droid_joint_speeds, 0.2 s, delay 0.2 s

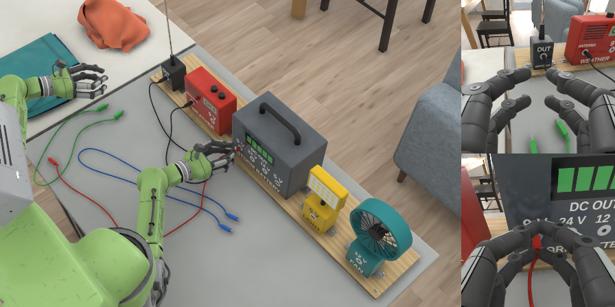R joints -35 -23 78 28 83 65 -18, 629 -55 83, 91 -35 -21, -36 -93 -1, 0, tips 18 -3 146, 18 6 148, -18 7 147, -18 -9 147. L joints 45 -9 87 8 100 -89 27, 602 399 136, 83 -48 -28, -50 -87 0, 15, tips 18 16 147, 18 -16 147, -18 -16 146, -18 16 147. Torso joints 603. Base. Camera -94 -542 1331, 47 32 -82, 55 -83 0

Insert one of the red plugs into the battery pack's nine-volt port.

[0.04, 0.00, -0.01, 0.00, 0.01, -0.04, 0.02, 1.00, 0.000, 0.000, 0.000, 0.000, 0.000, 0.000, 0.000, 0.000, 0.000, 0.000, 0.000, 0.000, 0.00, -0.01, 0.01, 0.00, 0.00, 0.00, 0.00, 0.88, 0.000, 0.000, 0.000, 0.000, 0.000, 0.000, 0.000, 0.000, 0.000, 0.000, 0.000, 0.000, 0.000, 0.000, 0.000, 0.00]
